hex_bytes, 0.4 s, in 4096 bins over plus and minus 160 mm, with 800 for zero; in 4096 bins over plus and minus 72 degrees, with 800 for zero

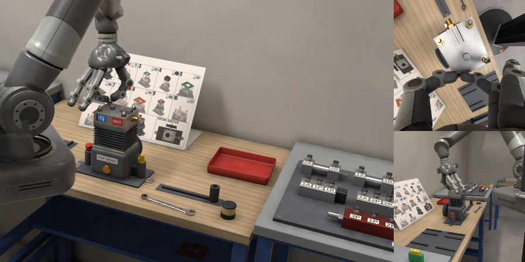R -213 595 1592, 8 99 -15, -77 -3 -63, 6, tips 0 -17 158, 30 108 170, 0 12 160, -30 112 166. Base. Camera 1596, 4 39 92, 100 -9 0

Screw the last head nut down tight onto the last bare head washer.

7F47FB805805801CE4FFF80080C7FC8007F6811800800800800790840800800800
